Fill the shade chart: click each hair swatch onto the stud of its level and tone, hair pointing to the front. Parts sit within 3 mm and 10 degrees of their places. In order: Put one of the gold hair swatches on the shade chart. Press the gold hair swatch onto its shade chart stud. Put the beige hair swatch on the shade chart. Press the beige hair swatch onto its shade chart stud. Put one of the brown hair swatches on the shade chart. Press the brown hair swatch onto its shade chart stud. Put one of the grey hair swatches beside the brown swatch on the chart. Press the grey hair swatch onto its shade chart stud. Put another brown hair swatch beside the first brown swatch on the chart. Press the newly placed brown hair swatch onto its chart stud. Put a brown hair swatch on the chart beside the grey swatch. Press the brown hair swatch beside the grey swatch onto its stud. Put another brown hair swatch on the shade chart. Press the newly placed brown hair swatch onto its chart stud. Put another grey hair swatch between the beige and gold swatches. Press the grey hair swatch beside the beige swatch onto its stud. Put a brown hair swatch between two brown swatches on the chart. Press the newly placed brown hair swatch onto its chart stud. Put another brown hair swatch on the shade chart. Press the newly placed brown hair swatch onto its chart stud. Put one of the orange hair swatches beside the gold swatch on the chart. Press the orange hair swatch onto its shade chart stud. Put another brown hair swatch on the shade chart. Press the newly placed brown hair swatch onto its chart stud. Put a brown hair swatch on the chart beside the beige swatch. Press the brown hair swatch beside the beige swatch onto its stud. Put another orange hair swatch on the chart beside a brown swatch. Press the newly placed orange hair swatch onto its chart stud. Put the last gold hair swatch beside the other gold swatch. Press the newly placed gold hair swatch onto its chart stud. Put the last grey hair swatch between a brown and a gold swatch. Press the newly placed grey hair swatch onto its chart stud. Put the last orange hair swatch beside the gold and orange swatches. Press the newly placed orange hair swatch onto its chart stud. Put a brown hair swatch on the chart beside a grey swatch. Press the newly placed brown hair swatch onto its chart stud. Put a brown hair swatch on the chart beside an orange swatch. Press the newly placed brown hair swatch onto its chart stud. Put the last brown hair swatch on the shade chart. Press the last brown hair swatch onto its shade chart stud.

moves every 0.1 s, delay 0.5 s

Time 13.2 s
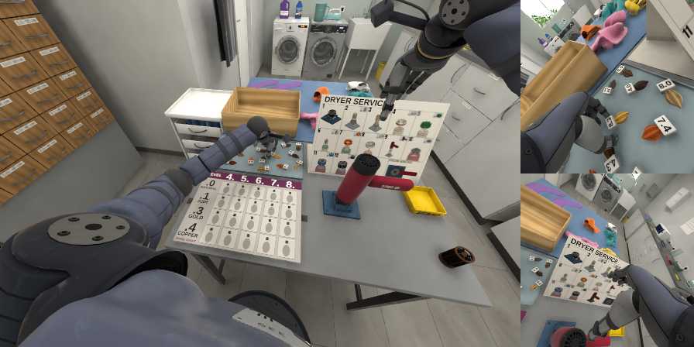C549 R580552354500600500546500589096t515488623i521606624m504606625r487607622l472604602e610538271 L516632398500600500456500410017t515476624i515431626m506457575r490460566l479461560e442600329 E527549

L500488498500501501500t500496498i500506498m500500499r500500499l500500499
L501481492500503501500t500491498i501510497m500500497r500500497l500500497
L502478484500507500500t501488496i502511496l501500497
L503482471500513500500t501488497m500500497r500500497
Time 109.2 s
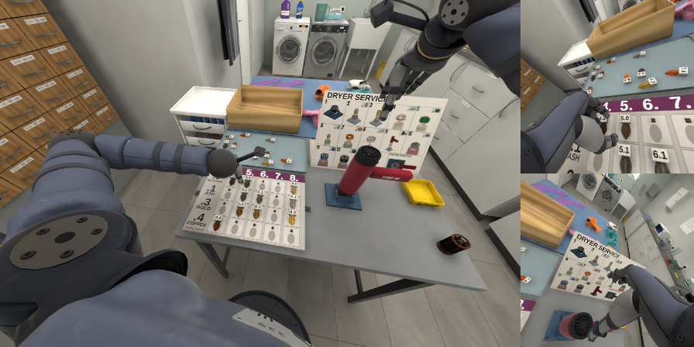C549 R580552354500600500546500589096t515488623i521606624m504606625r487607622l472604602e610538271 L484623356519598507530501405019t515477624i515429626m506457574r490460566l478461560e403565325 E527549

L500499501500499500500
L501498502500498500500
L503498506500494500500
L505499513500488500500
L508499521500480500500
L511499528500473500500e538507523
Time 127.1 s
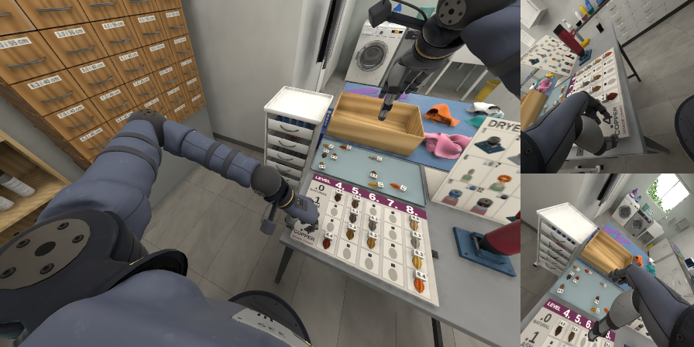C549 R579552354500600500546500589096t515488623i521606624m504606625r487607622l472604602e608538275 L534627308505600500402505517021t515479624i515428626m506456574r490460566l479461560e432563341 E527549

B500500550
L501500499 B500500545
B500500540
B500500535
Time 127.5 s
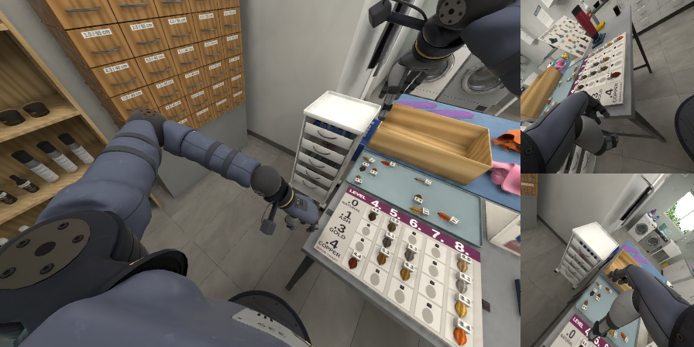C549 R579552354500600500546500589096t515488623i521606624m504606625r487607622l472604602e610538271 L534627308505600500402505517021t515479624i515428626m506456574r490460566l479461560e436563342 E527549

R501500499 B500500530
B500500524
B500500518
B500500513
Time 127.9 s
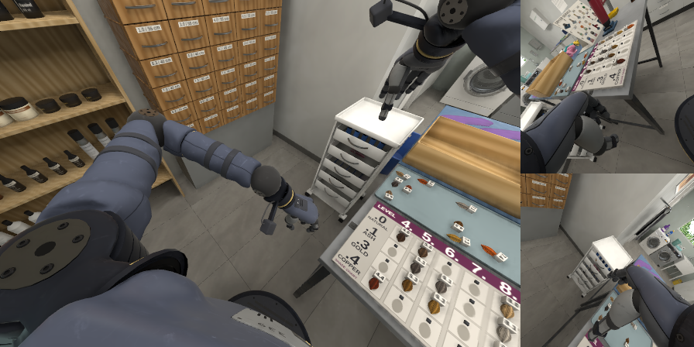C549 R579552354500600500546500589096t515488623i521606624m504606625r487607622l472604602e610537271 L534627308505600500402505517021t515479624i515428626m506456574r490460566l479461560e436563343 E527549

R501500499 L501500500 B500500508
hold
hold
hold
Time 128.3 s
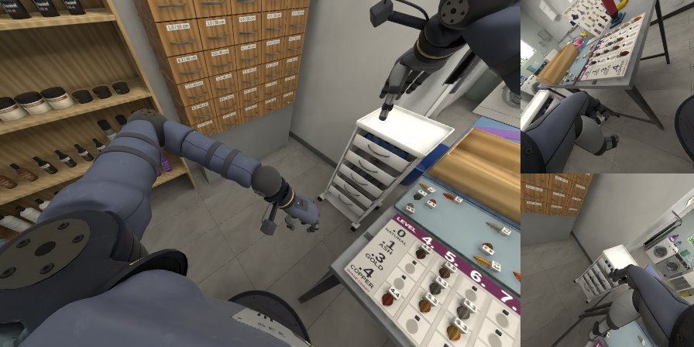C549 R580552354500600500546500589096t515488623i521606624m504606625r487607622l472604602e610538271 L534627308505600500402505517021t515479624i515428626m506456574r490460566l479461560e436563343 E527549

E496499
E478499
E449498
E416497
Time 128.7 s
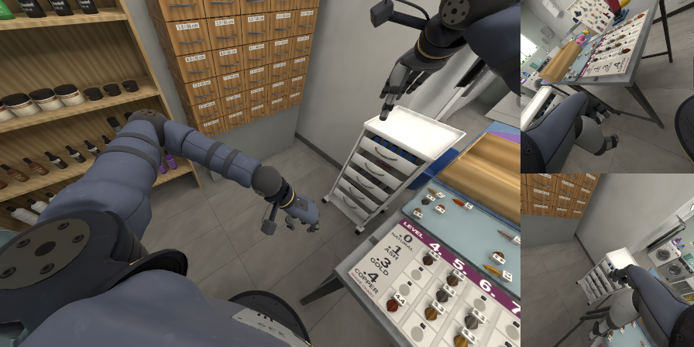C549 R580552354500600500546500589096t515488623i521606624m504606625r487607622l472604602e610538271 L534627308505600500402505517021t515479624i515428626m506456574r490460566l479461560e436563343 E527549

E386496
E365495
E353495
E353495
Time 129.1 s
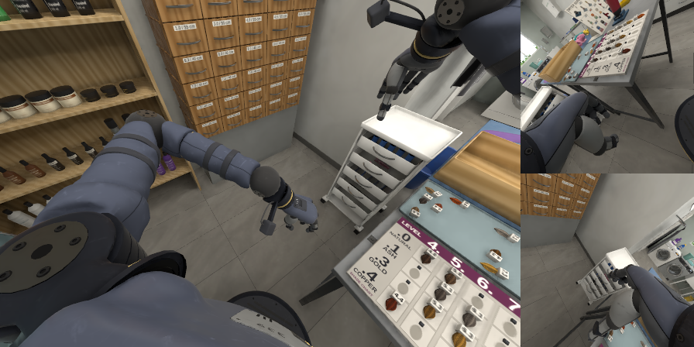C549 R577552356500600500544500590096t515488623i521606624m504606625r487607622l472604602e609538274 L532627308505600500401505515021t515479624i515428626m506456574r490460566l479461560e433563341 E526549

E364495
E386496
E417497
E452498
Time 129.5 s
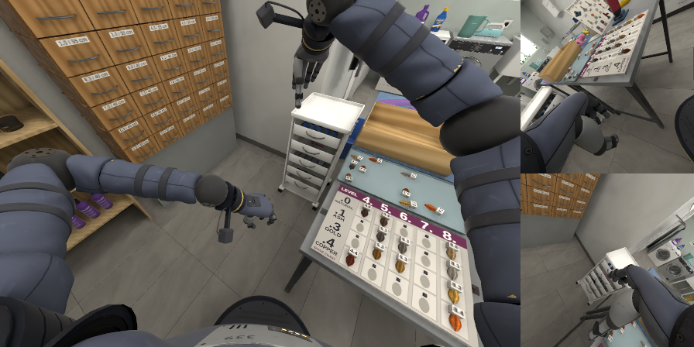C548 R529552373500600500510500600096t515488623i521606624m504606625r487607622l472604602e588538308 L504627314505600502402505479021t515479624i515428626m506456574r490460566l479461560e400563310 E506548

hold
hold
hold
hold
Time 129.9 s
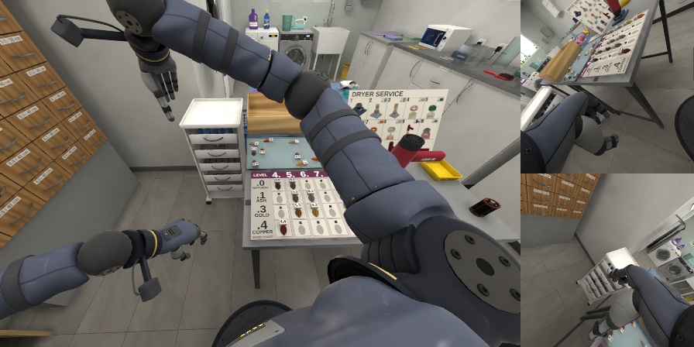C547 R434553358500600500445500583096t515488623i521606624m504606625r487607622l472604602e521538344 L452628296503600505437505422021t515479624i515428626m506456574r490460566l479461560e374563227 E466547

hold
hold
L500497500i500502499
L500492500t500495500i500506499m500500499r500500499l500500499
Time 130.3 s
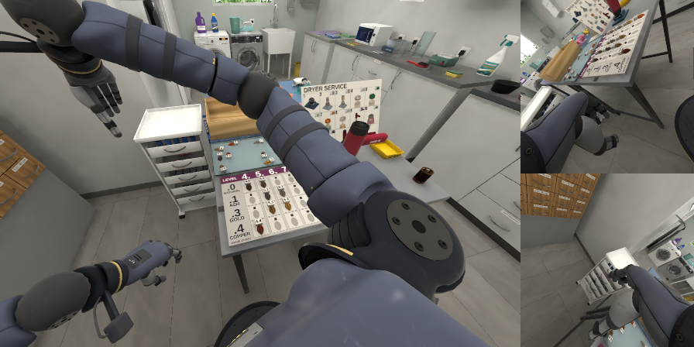C546 R415553345500600500432500573096t515488623i521606624m504606625r487607622l472604602e503538346 L443628287502600505451505413021t515479624i515428626m506456574r490460566l479461560e377564206 E457546

L500481500t500498500i500501500m500501500r500500501l500499500
L500472500t500497500i500503500r500500499l500500499
L500468500t500501500i500498500m500500501r500500501l500500501
L500469499
L501478500
L501489500
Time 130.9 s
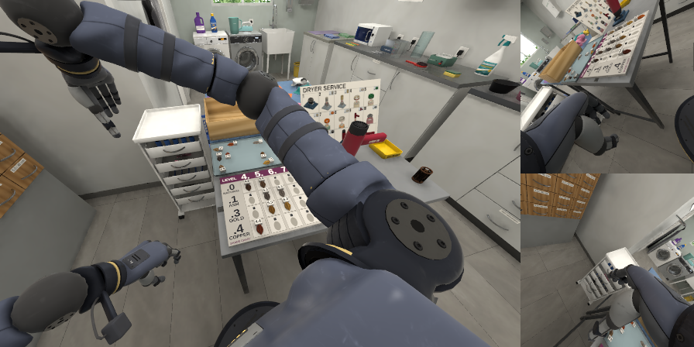C546 R414553344500600500432500573096t515488623i521606624m504606625r487607622l472604602e502538346 L443626286502600505451505413019t515478624i515430625m506456574r490460566l479461560e377563205 E457546

L500495500
Ll500500499
hold
hold
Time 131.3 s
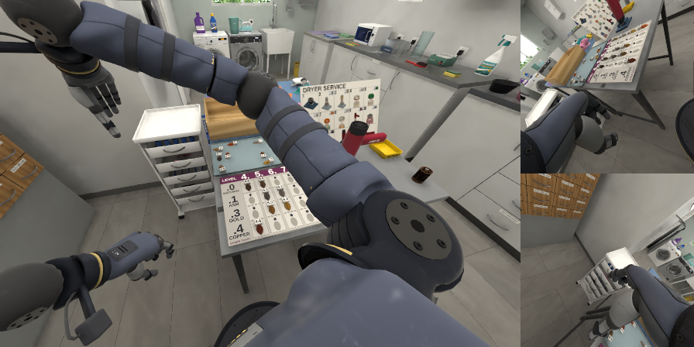C546 R414553344500600500432500573096t515488623i521606624m504606625r487607622l472604602e502538346 L442613286502600505451505413017t515476624i515431625m506457574r490460566l479461560e376555204 E457546

Rm500499500
Ri498500500m500485500r500492501l500499501
Ri496500500m500453485r500462496l502480507
Ri495500500m501444465r502437471l505448499
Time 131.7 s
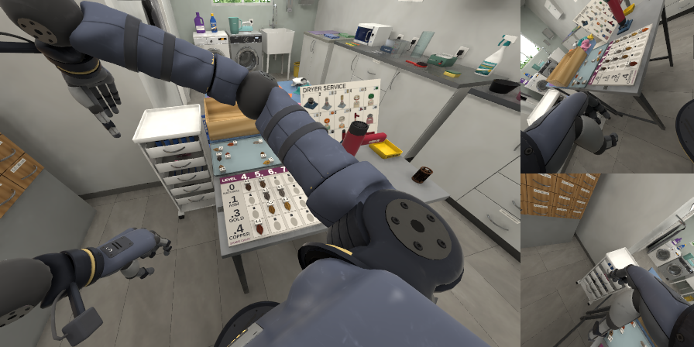C546 R414553344500600500432500573096t515488623i521606624m504606625r487607622l472604602e502538346 L442610286502600505451505413018t515477624i515430625m506456575r490460566l478461559e376553204 E457546

Rm502456453r502445450l507437472
Ri498500500m502481463r502471451l505457452
Rr501494471
Rl500500480
Rr501501497
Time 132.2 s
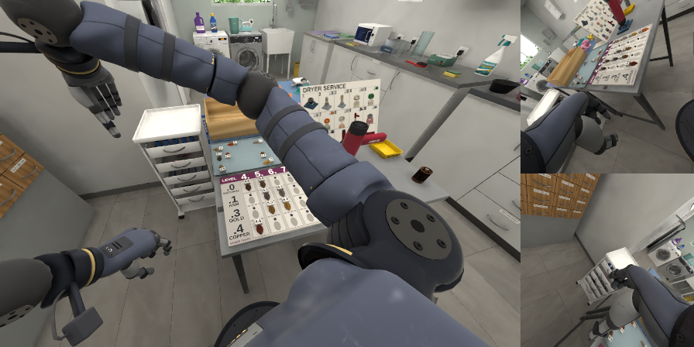C546 R414553344500600500432500573094t515488623i519606624m504588624r487595623l472600605e502538346 L442610286502600505451505413018t515477624i515430625m506456575r490460566l478461559e376554204 E457546

R499500499m500500499l501500498
R499500498499500501500r500501499
R497501496497500502500
R496502494495500504500e501499501
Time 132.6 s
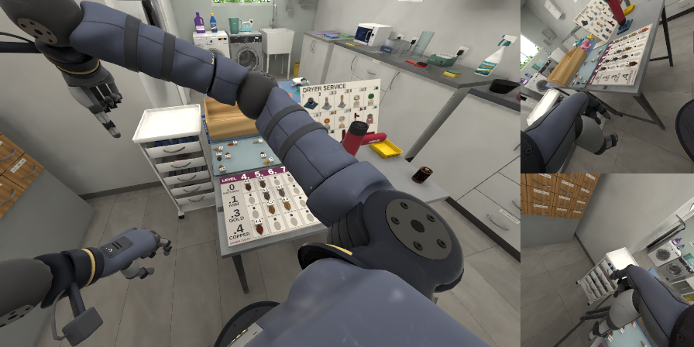C546 R414553344500600500432500573072t515488623i516605624m506544576r489540570l478538565e502538346 L442610286502600505451505413018t515477624i515430625m506456575r490460566l478461559e376554204 E457546

R494502491492500505500e505497502
R492502488489500506500e505498502
R490503484487501508500e504500502
R489502481484502509500e506500503
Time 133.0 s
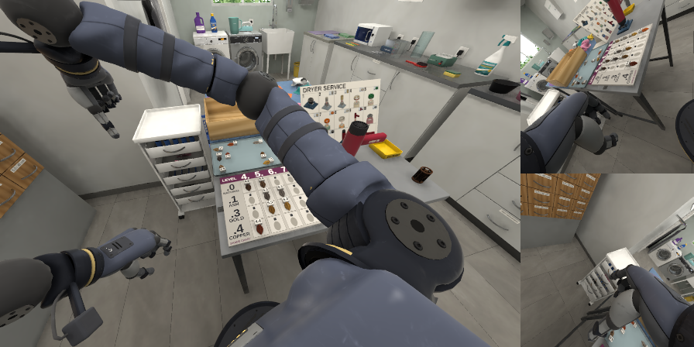C546 R414553344499600499432500573072t515488623i516605624m506544574r490541567l479539560e502539346 L442610286502600505451505413018t515477624i515430625m506456575r490460566l478461559e376554204 E457546

R489500479481503510500e506498503
R489498477478504510500e507498503
R489495475474505510500e509501504
R489491474470506511500e508499504
